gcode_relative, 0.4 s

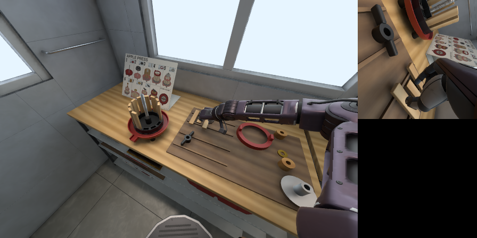R 568 -165 72, 38 -21 -90, 47 88 0, 17, tips 13 19 104, 13 60 106, 5 36 62, -8 34 55, -18 33 50. Base. Camera 133 -6 527, 71 -3 -70, -4 -100 0

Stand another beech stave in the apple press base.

G91 G1 X-0.3 Y0.1 Z-13.9 A0.0 B0.0 C0.0 S19.4
M100 (thumb) 0.1 -2.4 0.0
M100 (index) 0.1 2.2 0.0
